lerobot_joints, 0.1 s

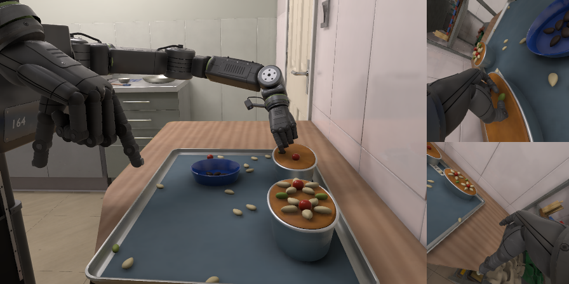R joints 117 88 -96 132 82 -75 39, 419 -309 1165, 0 0 -100, 99 13 0, 61, tips 12 -11 103, 13 89 104, 5 36 62, -8 33 55, -18 33 50. L joints 84 48 -94 66 124 -58 -87, 617 262 996, 25 1 -97, -5 100 0, 11, tips 14 -22 91, 15 -53 92, 6 -38 55, -9 -35 49, -18 -34 45. Torso joints 787. Base. Camera 607 -600 1273, -19 94 -28, 98 19 -2
{"right_j1.pos": 116.9, "right_j2.pos": 88.1, "right_j3.pos": -96.2, "right_j4.pos": 132.4, "right_j5.pos": 81.9, "right_j6.pos": -75.2, "right_j7.pos": 38.9, "right_grip.pos": 75, "right_thumb_x.pos": 12.5, "right_thumb_y.pos": -10.6, "right_thumb_z.pos": 103.1, "right_index_x.pos": 13.1, "right_index_y.pos": 89.1, "right_index_z.pos": 103.8, "right_middle_x.pos": 5.2, "right_middle_y.pos": 36.3, "right_middle_z.pos": 62.0, "right_ring_x.pos": -8.2, "right_ring_y.pos": 33.2, "right_ring_z.pos": 55.1, "right_little_x.pos": -18.1, "right_little_y.pos": 33.1, "right_little_z.pos": 49.6, "left_j1.pos": 83.6, "left_j2.pos": 48.3, "left_j3.pos": -93.8, "left_j4.pos": 66.5, "left_j5.pos": 124.5, "left_j6.pos": -57.9, "left_j7.pos": -86.8, "left_grip.pos": 13, "left_thumb_x.pos": 14.0, "left_thumb_y.pos": -21.9, "left_thumb_z.pos": 90.5, "left_index_x.pos": 15.0, "left_index_y.pos": -52.8, "left_index_z.pos": 92.1, "left_middle_x.pos": 5.7, "left_middle_y.pos": -37.6, "left_middle_z.pos": 55.5, "left_ring_x.pos": -8.7, "left_ring_y.pos": -35.1, "left_ring_z.pos": 49.5, "left_little_x.pos": -18.2, "left_little_y.pos": -34.3, "left_little_z.pos": 44.9, "t1.pos": 787.3, "forward.pos": 0.0, "left.pos": 0.0, "turn_left.pos": 0.0}

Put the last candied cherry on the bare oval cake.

{"right_j1.pos": 117.2, "right_j2.pos": 88.1, "right_j3.pos": -96.0, "right_j4.pos": 132.4, "right_j5.pos": 82.1, "right_j6.pos": -75.4, "right_j7.pos": 39.0, "right_grip.pos": 75, "right_thumb_x.pos": 12.5, "right_thumb_y.pos": -10.1, "right_thumb_z.pos": 103.5, "right_index_x.pos": 13.3, "right_index_y.pos": 88.5, "right_index_z.pos": 103.9, "right_middle_x.pos": 5.2, "right_middle_y.pos": 36.3, "right_middle_z.pos": 62.2, "right_ring_x.pos": -8.2, "right_ring_y.pos": 33.3, "right_ring_z.pos": 55.2, "right_little_x.pos": -18.3, "right_little_y.pos": 33.1, "right_little_z.pos": 49.2, "left_j1.pos": 86.4, "left_j2.pos": 55.9, "left_j3.pos": -96.5, "left_j4.pos": 77.0, "left_j5.pos": 123.2, "left_j6.pos": -55.6, "left_j7.pos": -80.0, "left_grip.pos": 11, "left_thumb_x.pos": 14.5, "left_thumb_y.pos": -24.7, "left_thumb_z.pos": 90.5, "left_index_x.pos": 14.7, "left_index_y.pos": -53.8, "left_index_z.pos": 92.0, "left_middle_x.pos": 5.7, "left_middle_y.pos": -36.6, "left_middle_z.pos": 59.5, "left_ring_x.pos": -8.7, "left_ring_y.pos": -33.6, "left_ring_z.pos": 52.0, "left_little_x.pos": -18.2, "left_little_y.pos": -34.3, "left_little_z.pos": 45.9, "t1.pos": 785.8, "forward.pos": -0.2, "left.pos": -0.1, "turn_left.pos": 0.0}
